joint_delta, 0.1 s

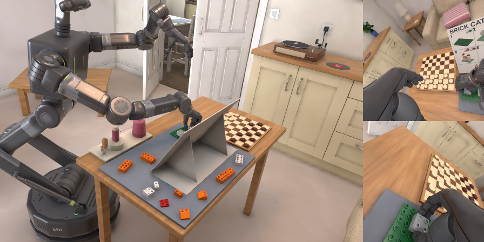R joints 70 6 -60 51 63 -55 -14, 651 22 39, -2 3 -100, 67 75 1, 26, tips 15 24 124, 23 64 125, 5 65 125, -10 43 56, -22 42 51. L joints 98 23 -52 93 56 -110 52, 558 102 384, 0 0 -100, -100 0 0, 96, tips 15 12 123, 21 -106 124, 4 -106 125, -13 -107 122, -28 -104 102. Torso joints 207. Base. Camera 602 -1256 785, 0 87 -49, 100 4 8

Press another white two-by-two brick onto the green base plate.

R499502499502499499501486t501508498i499495499m500497499r500500500l500500500 L501500500500500500500500 B500500500
